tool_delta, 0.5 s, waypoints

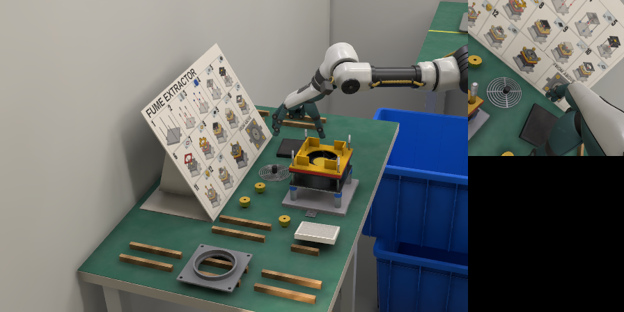R 120 818 1509, 1 100 -1, -96 1 29, 96, tips 15 -12 123, 24 106 124, 6 107 125, -10 40 66, -22 39 60. Base. Camera 893, -3 50 86, 100 6 0

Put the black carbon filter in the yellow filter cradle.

R467518532499499498500t500500501i500501500m500500500l500500500 B500500500
